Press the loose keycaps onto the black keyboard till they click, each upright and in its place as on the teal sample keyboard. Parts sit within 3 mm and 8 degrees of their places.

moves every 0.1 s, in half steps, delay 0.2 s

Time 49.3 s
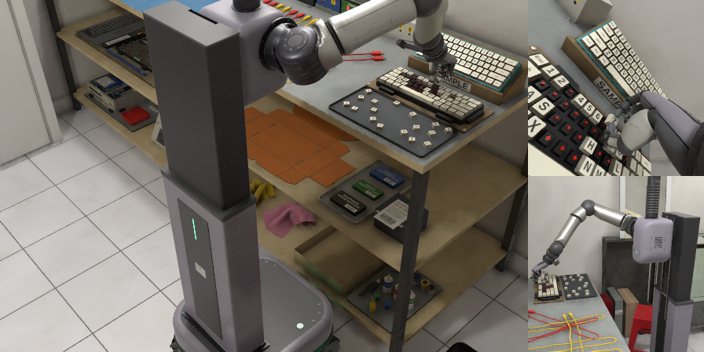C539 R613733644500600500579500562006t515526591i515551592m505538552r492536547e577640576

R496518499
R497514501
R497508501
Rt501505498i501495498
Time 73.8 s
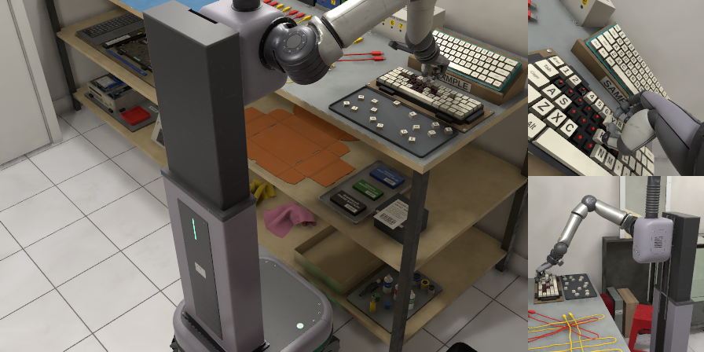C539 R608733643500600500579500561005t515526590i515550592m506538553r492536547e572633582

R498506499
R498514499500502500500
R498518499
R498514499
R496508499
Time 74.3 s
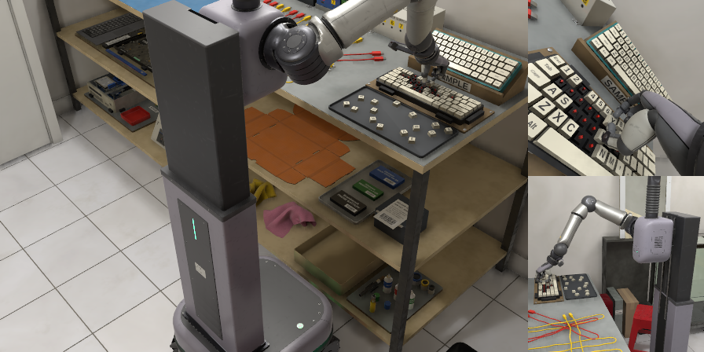C539 R608734643500600500579500561005t515526590i515550592m506538553r492536547e572634582

R496504501t501505498i501495498
Rt500502499i500498499
Rt500499500i500501500
Rt500498500i500502500
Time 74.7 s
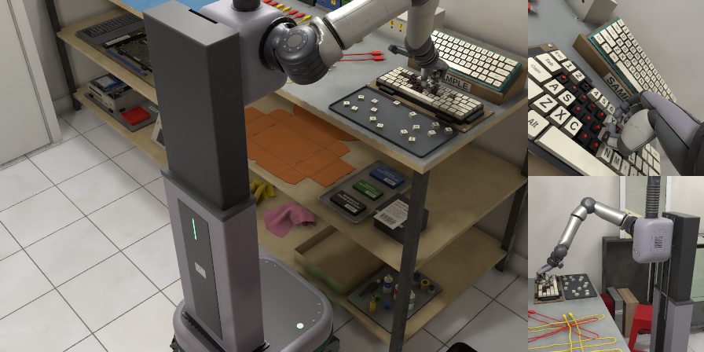C539 R608736643500600500580500560005t515526590i515550592m506538553r492536547e573636582

Rt500496500i500504500
Rt500498500
hold
Ri499502500
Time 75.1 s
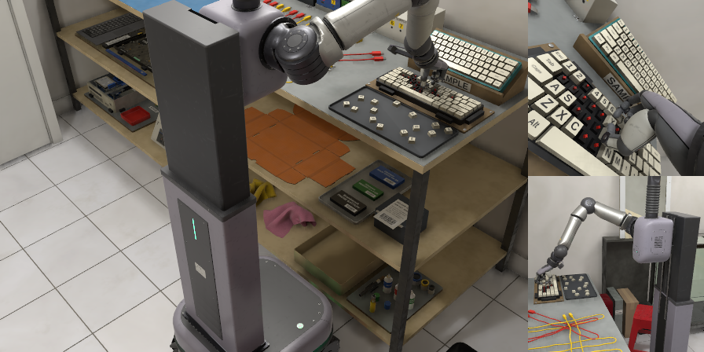C539 R608737643500600500580500560008t515524590i515551591m506538553r492536547e573636582

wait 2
R499492497
R499486497t500504500i500497501m500498510r500498509
R499486497t500505500i501496500
Ri501495500
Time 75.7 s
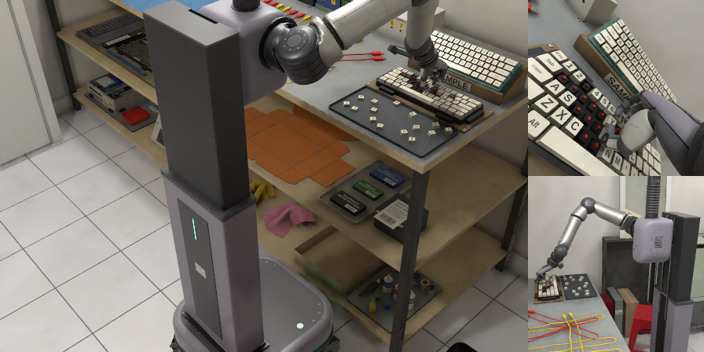C539 R608736643500600500580500560010t515523590i515554591m506538553r492536547e573636582

Ri501495500
hold
Rt500501500i500498500
Rt500499499i500498499
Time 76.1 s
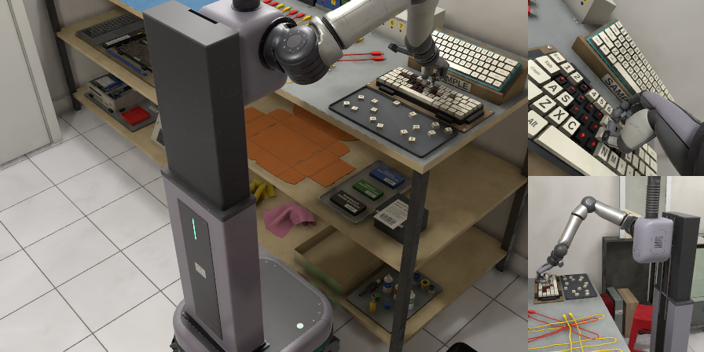C539 R608735642500600500580500560002t515528590i516549592m506536562r492534556e573635581

Rt500499499m500500498r500500498
Rt500499500i500499500m500501500r500500499
Rt500501500i500499500m500500499
Rt500503501i500501501m500500501r500500501
Rt500502500i500499500
R496500501m500500499r500500499
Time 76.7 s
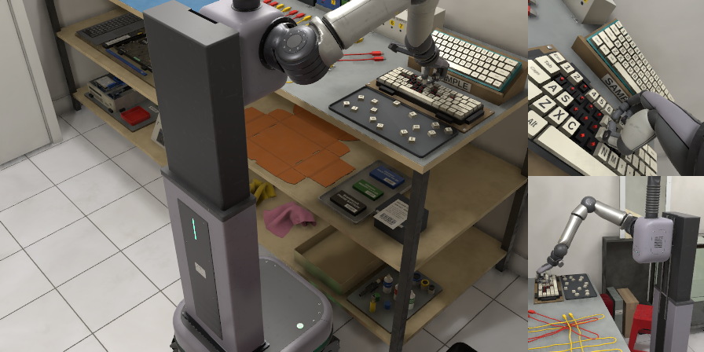C539 R608735643500600500580500560000t515528590i516546591m506536562r492534555e573635581

R496502501t500502500i500501500m499500500r500500501
hold
R498502499m500500501r500500501
R500502500
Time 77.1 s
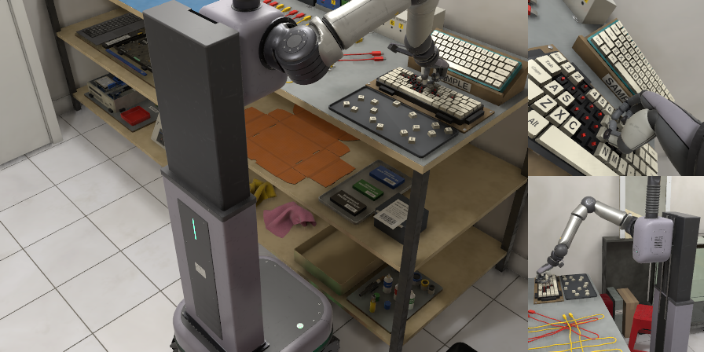C539 R608735643500600500580500560000t515531590i516546592m505536562r492534555e573635581

R498506499
R497512501
R497518501
R496524501
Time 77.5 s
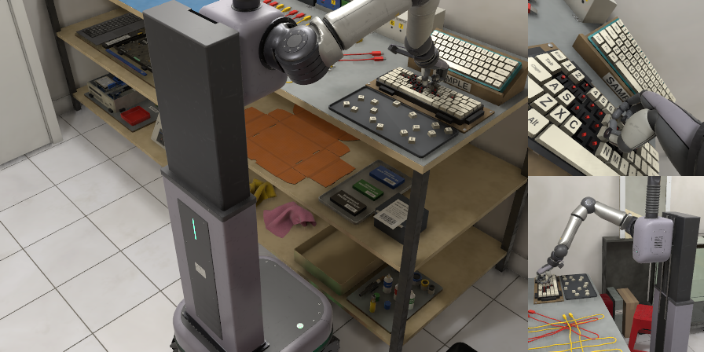C539 R608736642500600500580500560000t515532590i516547592m506536562r492534556e573636581

R496530499t500499501
R497534497
R497534497
R496534499497500501500t500499502i499501502m500500498r500500498
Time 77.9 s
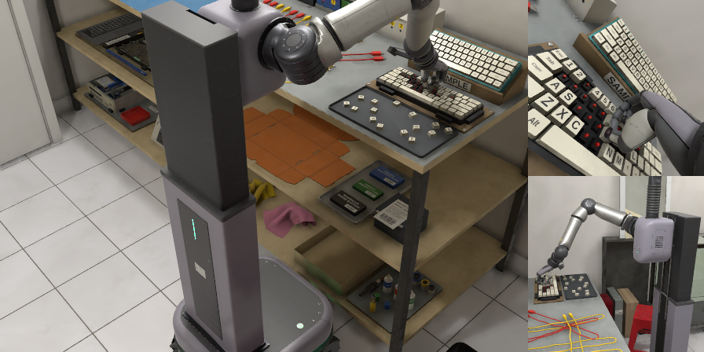C539 R608737643501600501580499560000t515533588i516546589m506536562r492534556e574638581

R496532499
Rm500500498r500500498
Rm500500498r500500498
R497528497
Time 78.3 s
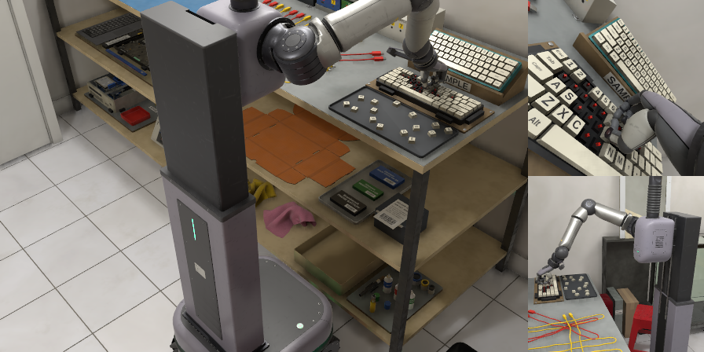C539 R608737643502600502580498560000t514533587i516547588m506536561r492534554e575638581

R497514497t500497503i499503503m499500500r500501500
R497498497t500493503i499506503m500500502r500500502
R496484499t500490503i499509503m500500502r500500503
R498472495497498501500t500489503i498509503m500500502
R496466475500482500500i499507502
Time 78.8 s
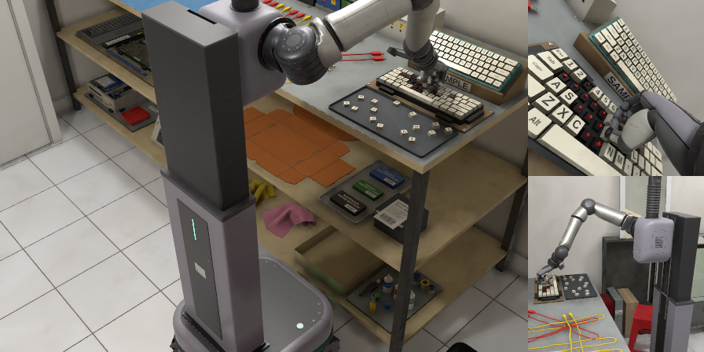C539 R608737643501600501580499560000t514533588i516547589m505536560r492534553e574638581

R493468449500464500500t500497501i499502501m500500501
R489478413500438500500
R486490385500418500500t500501500i500499500
R482498368500406500500
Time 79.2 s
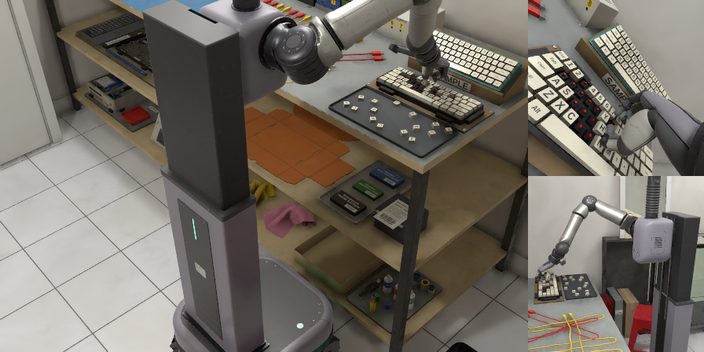C539 R607733639500600500574500567012t514522591i514557592m505536562r492534556e574633575

R478502367499404502500e491486412
R481500382499414502500e485480459
R485498405500428500500e488478493
R492500433500450500500e494486506
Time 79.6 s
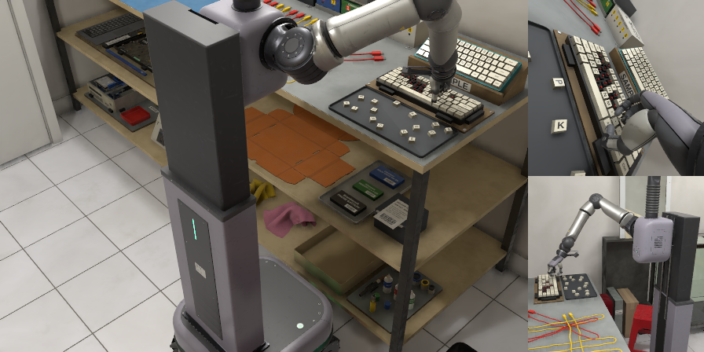C539 R605732617500600500530500595011t514523591i514556592m505536562r492534556e575631554

R496504458500470500500e498494510
R499504480498486499500e500498513
R498504493e500500513
hold
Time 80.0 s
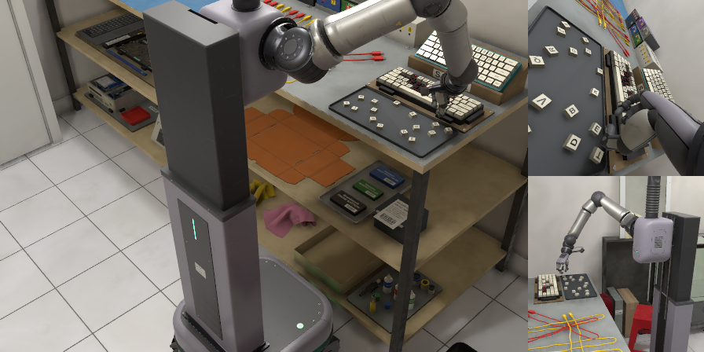C539 R603732603500600501495499600010t514523591i514556592m505536562r492534556e574628553

R497500501500500500500
hold
hold
R499520502
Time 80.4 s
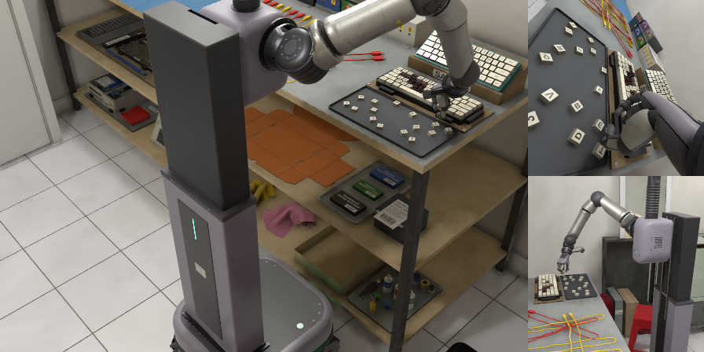C539 R603733602500600500492500600010t514523591i514556592m505536562r492534556e574628554

R499542504
R499550502
R499542502
R499528502500502500500
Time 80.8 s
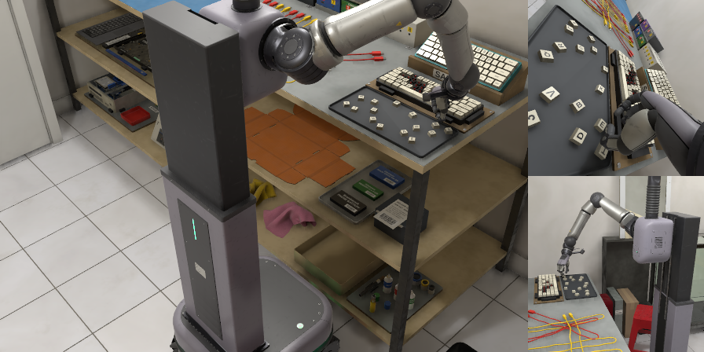C539 R603736602500600500492500600010t514523591i514556592m505536562r492534556e575631554

R497516501t500503500i501495500
Rt500504500
R498500499500500500500i501495500
Rt500503500
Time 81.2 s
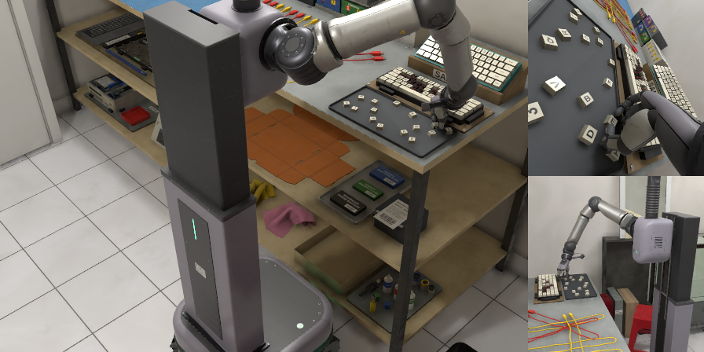C539 R604742603500600500493500600010t514524591i514555592m505536562r492534556e577636554

Rt500498499i500498499
Rt500501498i500496497m500500499r500500499
Rt501504497i501494496m500500497r500500497
hold
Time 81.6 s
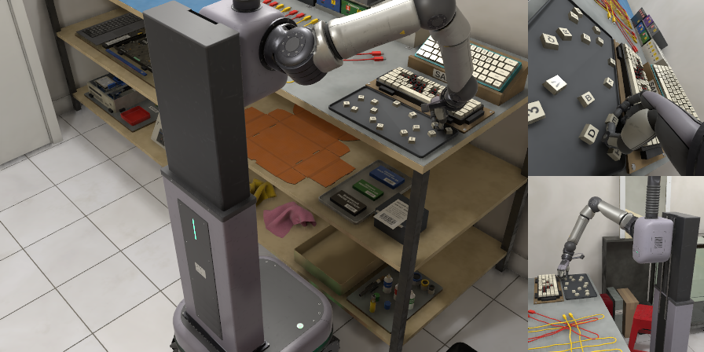C539 R604742602500600500493500600005t514526591i515552592m505536562r492534556e578636554

Rt501507498i501494498m500500497
Rm500500497r500500498
Rr500500498
Ri501493497m500500497r500500498
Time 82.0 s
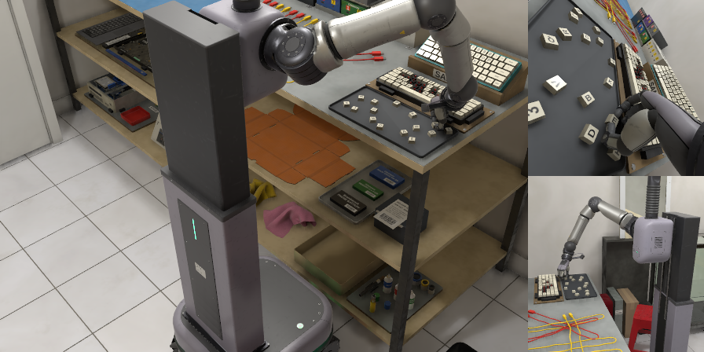C539 R604742602500600500493500600006t515525590i515551591m505536559r492534553e578636554

hold
Rm500500497r500500498
hold
R497496501
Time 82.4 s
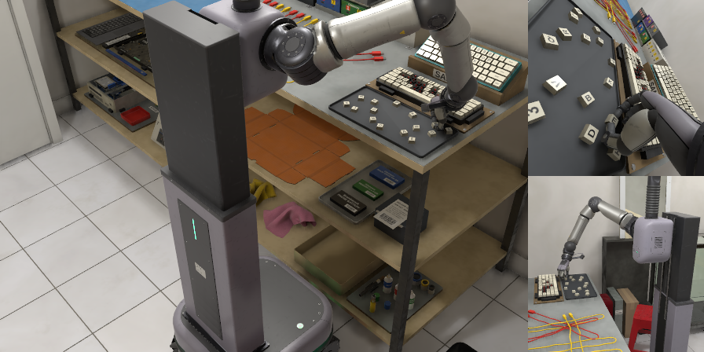C539 R604742602500600500493500600005t515526591i515550592m506536556r492534551e578636554

R497490501m500501499r500501498
R497476501
R498460506500502500500
R496448524500512500500e482460504
R494444553500528500500m500501499r500501499e480458510
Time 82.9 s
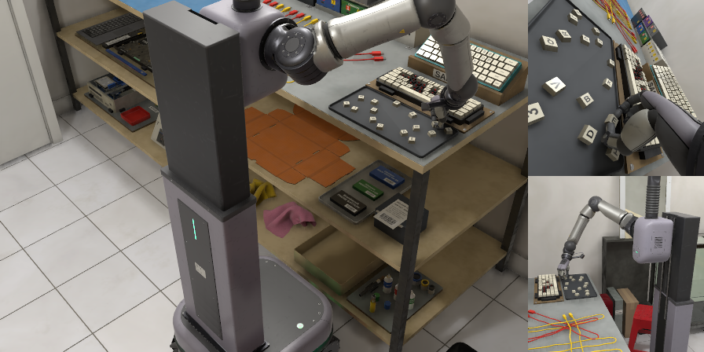C539 R604741602500600500493500600006t515526591i515550592m505537553r492535548e577635554

R491458588500548500500e488476515
R488478615500562500500
R485496629500570500500
R484500632500572500500e533568508
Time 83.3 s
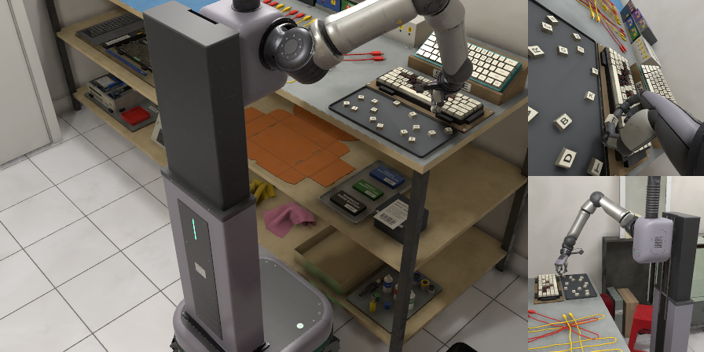C539 R603732610500600500507500600006t515526591i515550592m505538553r492536547e574628556

R487498631500574500500
R490494628501574498500
R489496617501566498500
R489498600501554498500
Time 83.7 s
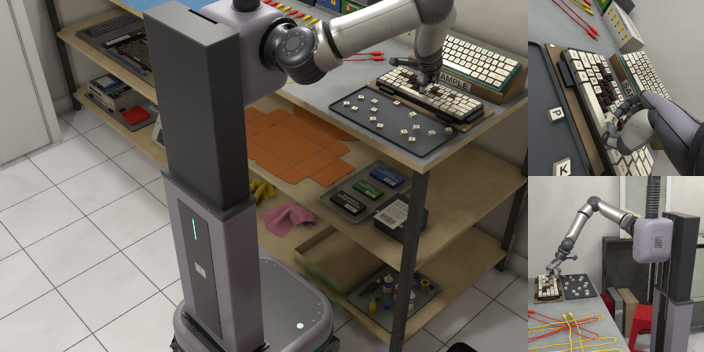C539 R600732633499600499549501587006t515526591i515550592m505538552r492536547e578637560

R489502571503536499500
R493506542503522499500
R496506518
R498504506500504500500
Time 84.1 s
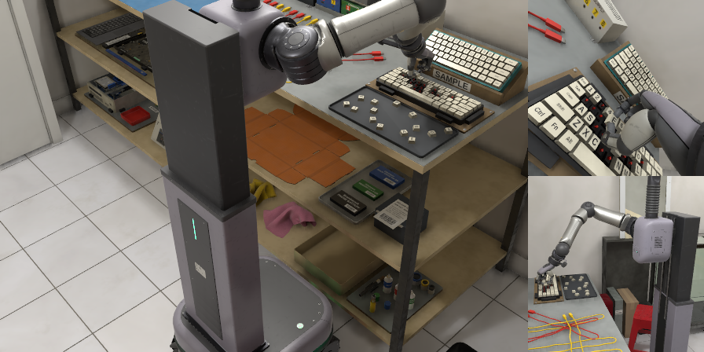C539 R599732652500600500576500565006t515526591i515550592m505538552r492536547e578643576

Rt499507497
hold
hold
R496506499501502498500
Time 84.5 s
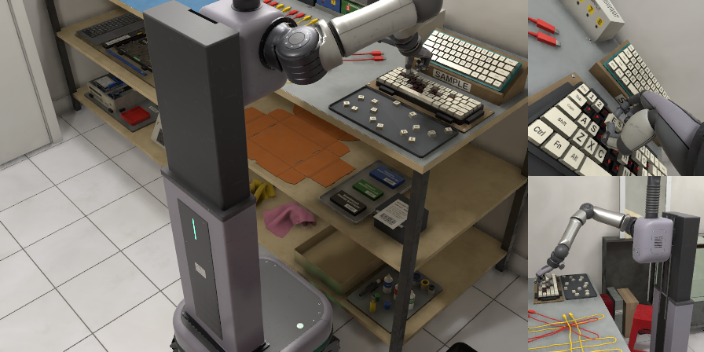C539 R598733654500600500579500561006t515526591i515550592m505538552r492536547e577644578

R496514499501504498500
R494518500
R496516501
hold
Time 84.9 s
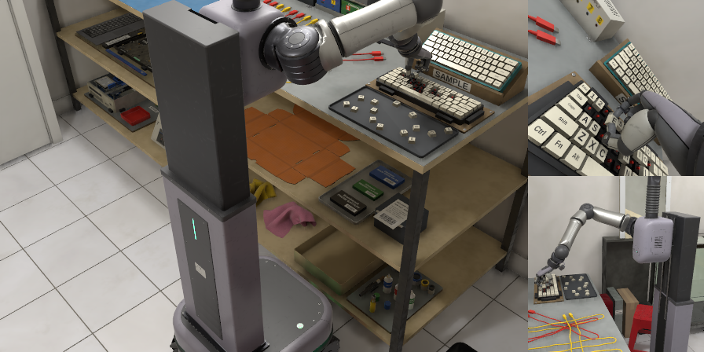C539 R598734654500600500580500561006t514526591i515551592m505538552r492536547e578645579

R498504499t501505498i501495497
Rt500502499i500498499
Rt500499500i500501500
Rt500498500i500502500
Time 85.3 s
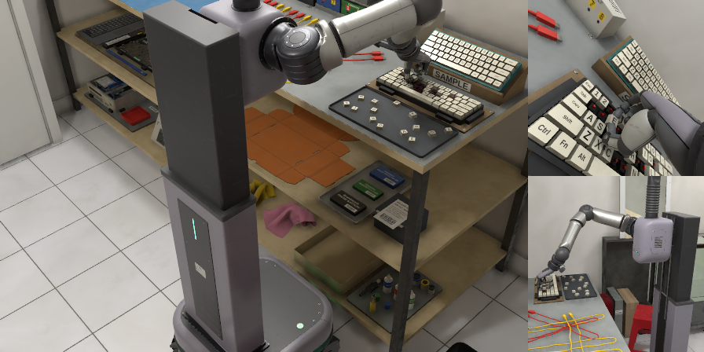C539 R598736654500600500580500560006t514526591i515551592m505538552r492536547e578646580

Rt500496500i500503500
hold
Rt500499500
Rt500501500
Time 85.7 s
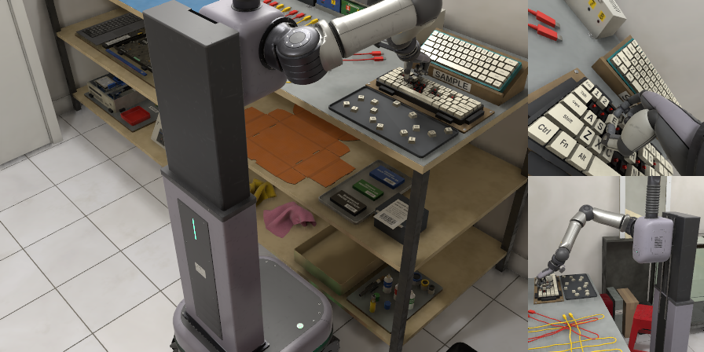C539 R598737654500600500580500560009t514524591i515552592m505538552r492536547e578646580

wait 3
R498492499
R498486499t501504500i500495499m500498510r500498509
Rt501505500
R498492499i501495500
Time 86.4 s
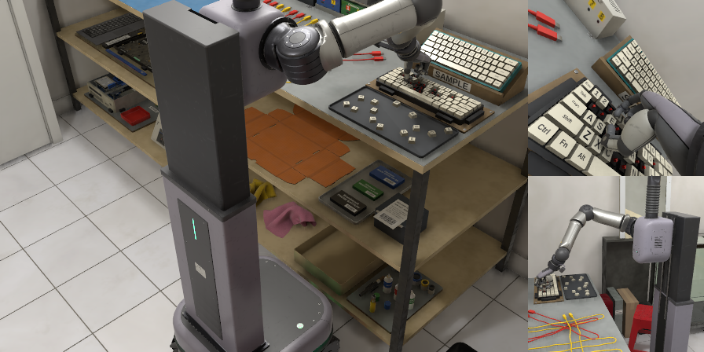C539 R598736653500600500580500560010t514524590i515554592m505538552r492536547e578646579

Rt500503500
Ri500498500
Rt500502500
Rt500499499
Rt500500499i500498499m500500499r500500499
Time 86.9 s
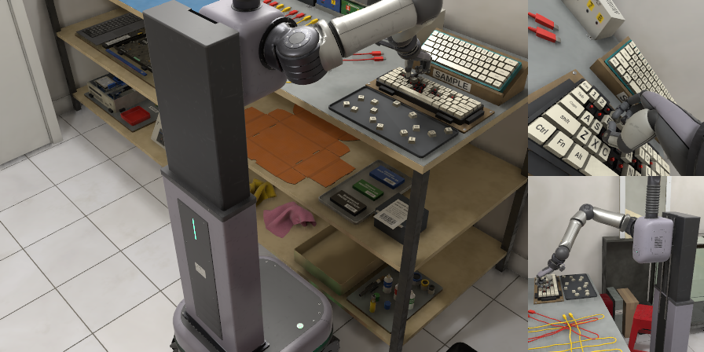C539 R598735653500600500580500560000t514529591i515548592m505536562r492534556e578645579

Rt500502500i500499500m500501500r500500499
Rt500502500i500499499
Rm500500499r500500499
R497500501t500501500i500501500m500500501r500500501
Rr500500501
R497502501
hold
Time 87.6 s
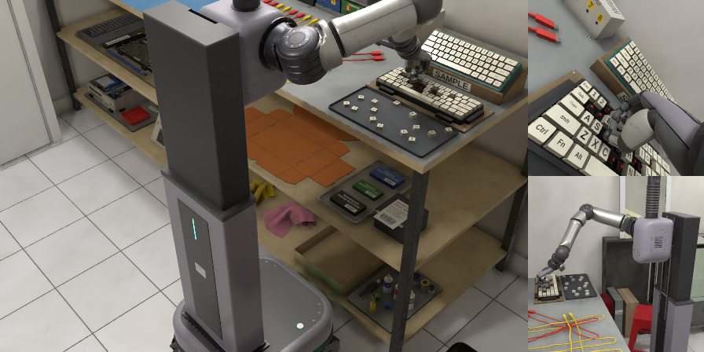C539 R598735653500600500580500560000t515531590i516547591m506537562r492534555e578645579

hold
R498502499
R498508499
R498514499
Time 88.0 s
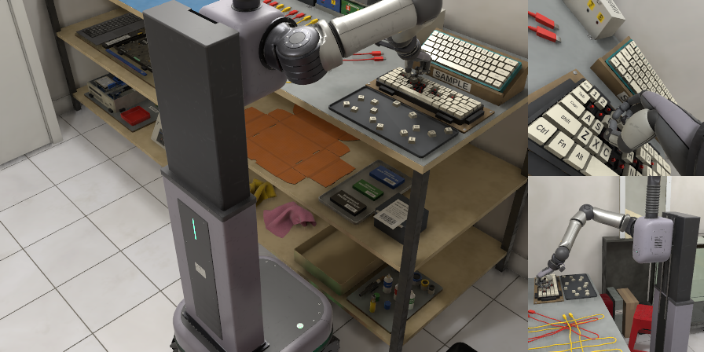C539 R598735653500600500580500560000t515531590i516548591m506537563r492534556e578645579

R498518499
R496524499497500501500
R496530499497500501500
R496536499i500500501m500500498r500500499
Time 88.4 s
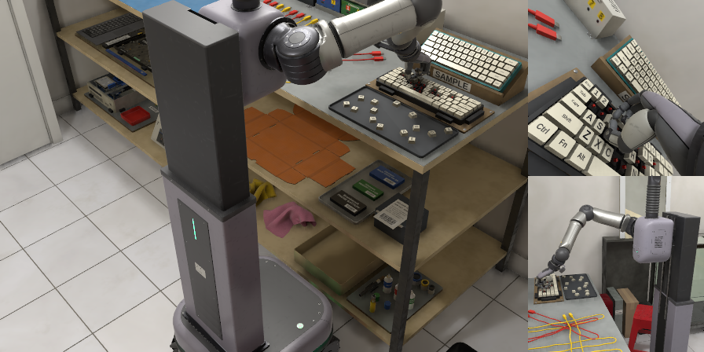C539 R598737653501600501580499560000t514531589i516547590m506537563r492534556e578646580

Rr500500498
Rm500500497
R498532499r500500498
hold
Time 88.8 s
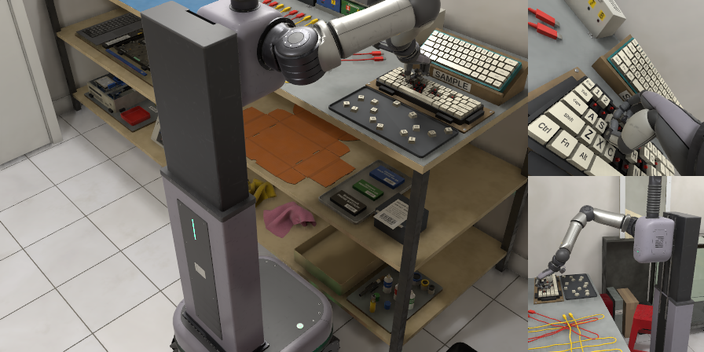C539 R598737653501600501580498560000t514531588i516548589m506537560r492534554e578647580

hold
R496516499
R496500499t500496503i499504503m500500501r500500501
R498486499t500493503i498507503m500500502r500500502
R494474498t500491503i498508502
R474466490500508500500t500493501i499508501r500500502
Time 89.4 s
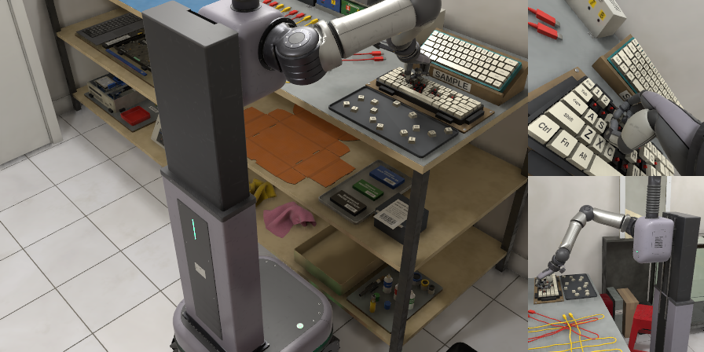C539 R598737653500600500580500560000t514531589i516548590m506537560r492534553e578647580

R446466478500518500500i499503500m500500501
R411478464500530500500i500501500
R387490455498538499500
R372496449498544499500e490490522
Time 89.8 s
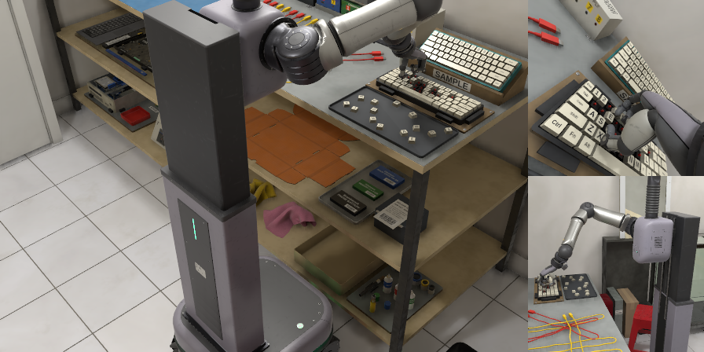C539 R593732651500600500584500555011t514523591i514556591m506537562r492534556e577643578

R367498445500546500500
R365500443500546500500
R369500444498546499500
R382500451498540499500
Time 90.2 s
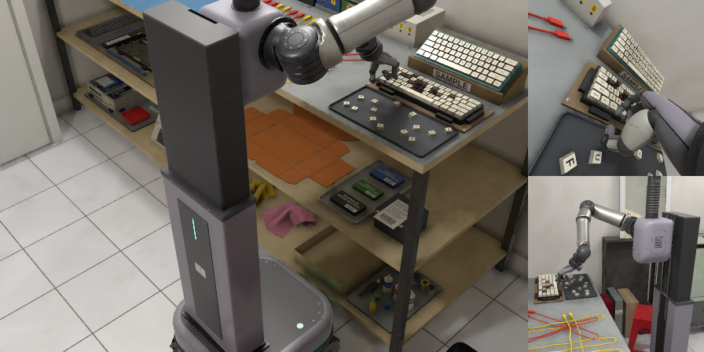C539 R571731642500600500595500531011t514523590i514556591m506537562r492534556e575640581

R402500460498534499500e478516554
R431504473500524500500
R457506482499514502500
R479506493
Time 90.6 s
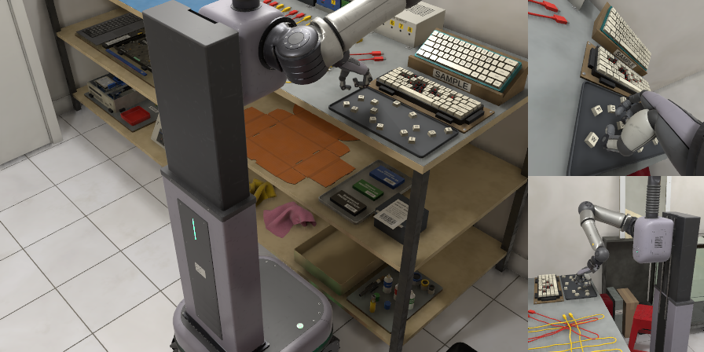C539 R551731633500600500600500508011t514523591i514556591m506537562r492534556e571641591

hold
R497502501500502500500
hold
hold
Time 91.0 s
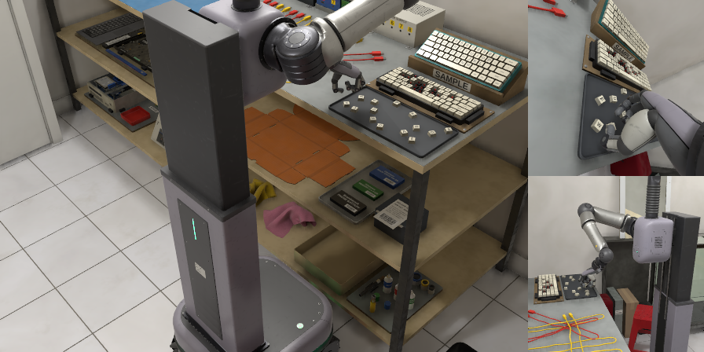C539 R547732632500600500600500503011t514523591i514556591m506537562r492534556e570643594

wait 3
R500500500
hold
hold
R498522499
R498542499
R498552499
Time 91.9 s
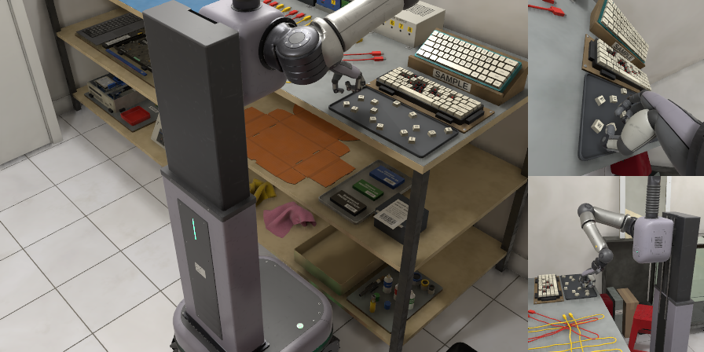C539 R548733632500600500600500503011t514523591i514556591m506537562r492534556e570643594

R498544499
R498528499
R498516499t500504500i500496500
Rt500505500i500495500
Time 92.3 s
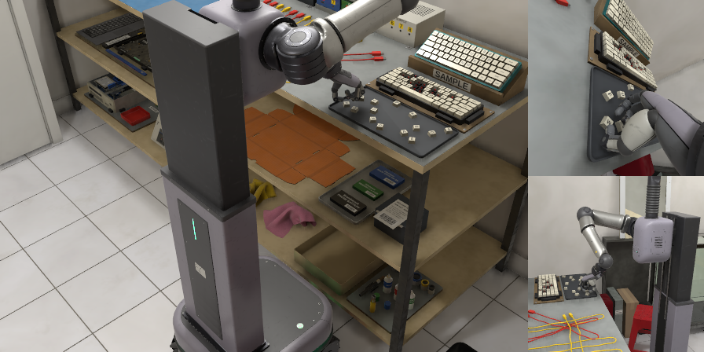C539 R548740631500600500600500503011t514523591i514556591m506537562r492534556e569648597

hold
Ri500497500
Rt500497500i500499500
Rt501499499i501497499r500500499
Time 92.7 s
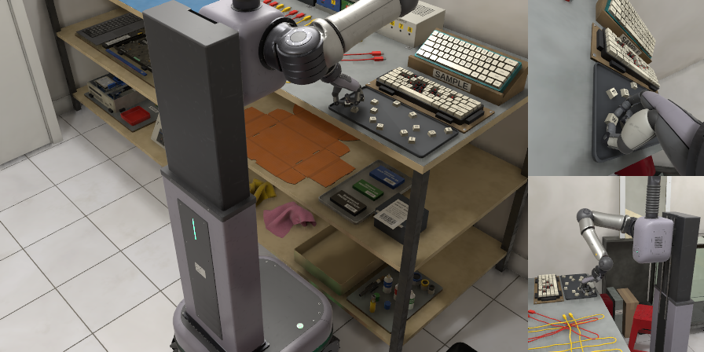C539 R548742631500600500600500503005t514527591i515552592m506537562r492534556e569649598

Rt501502498i501495498m500500497r500500497
Rt501506497i501493497
hold
Rt500507498m500500497r500500498
Ri501494497r500500498
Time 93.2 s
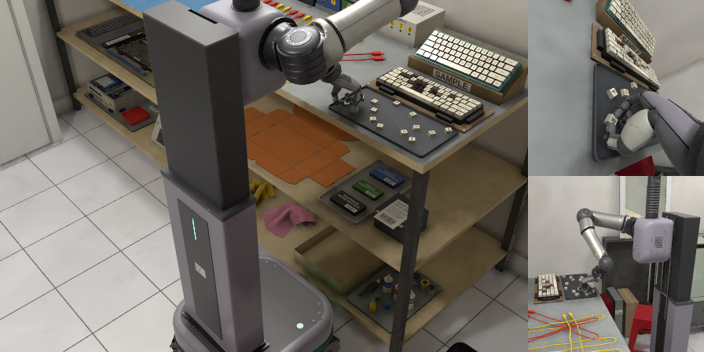C539 R548742631500600500600500503006t515525590i515550591m506537560r492534553e569649598

Rm500500497r500500498
Rm500500497r500500498
hold
Rm500500498r500500498
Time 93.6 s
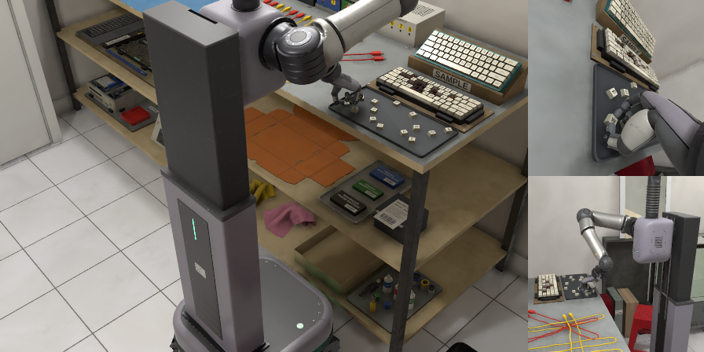C539 R548742631500600500600500503005t515526590i515550592m506537556r492534551e569649598

R500496500
R500490500m500501498r500501498
R497476501e503490491
R501462503498498499500
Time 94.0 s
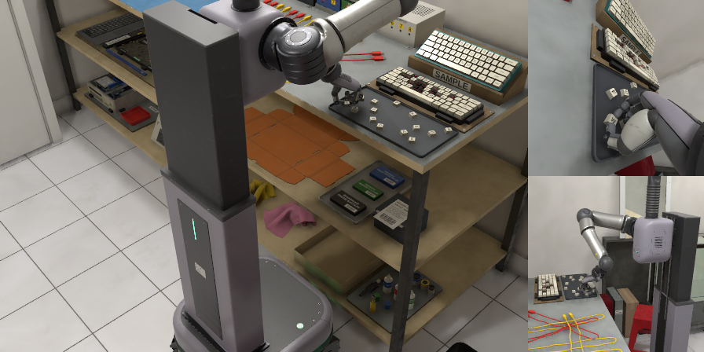C539 R548742631500600500600500503005t515526591i515550592m506537554r492534549e569649598

R519450511498490499500
R546446525500482500500r500501499
R578460543500470500500
R605478557500460500500e521478442
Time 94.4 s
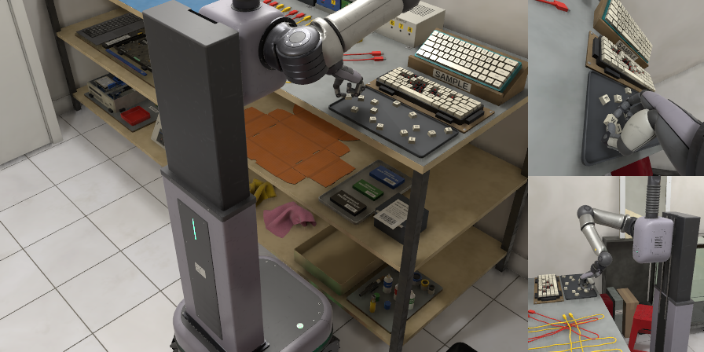C539 R550735633500600499600500506006t514526591i515550592m506538553r492535548e570645595

R619494564500454500500e522492446
R623498566500452500500e521504452
R625498566501452498500
R621498565501454498500
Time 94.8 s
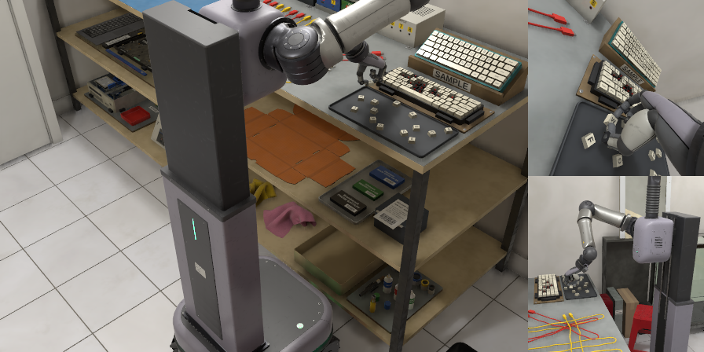C539 R568732643499600499596501529006t514526591i515550592m506538553r492536547e573640586

R609498558503458499500
R591500548503464499500
R562504533502476501500
R536508519500486500500
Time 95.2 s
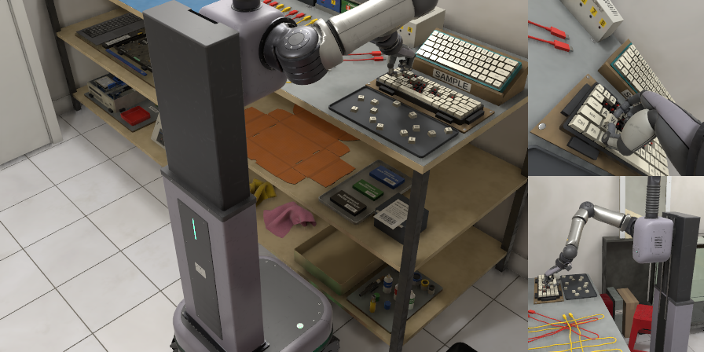C539 R589732654500600499584500554006t514526591i515550592m506538553r492536547e576642581

R514506509
R502504505501496498500
hold
hold
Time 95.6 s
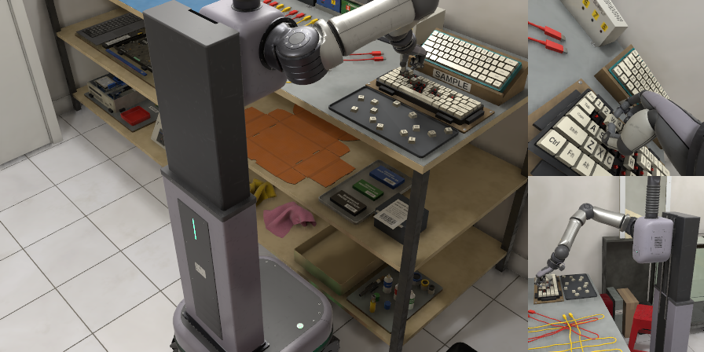C539 R595733657500600499579501561006t514526591i515550592m506538553r492536547e576644582

hold
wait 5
R496504499500502500500
R497512497
R497516497
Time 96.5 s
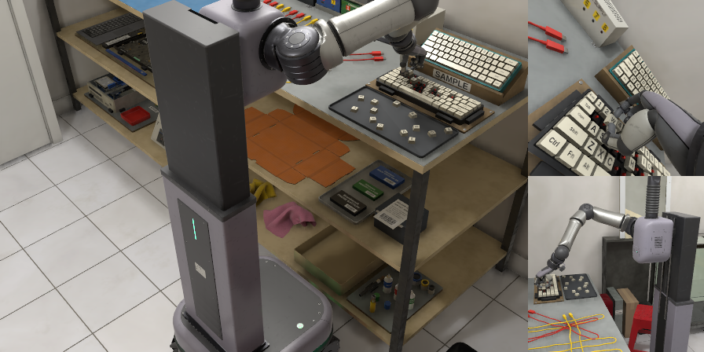C539 R595733657500600500579500562006t514526591i515550592m506538553r492536547e576644582

R498514499
R497510501
Rt500505498i501495498
Rt500502499i500498499
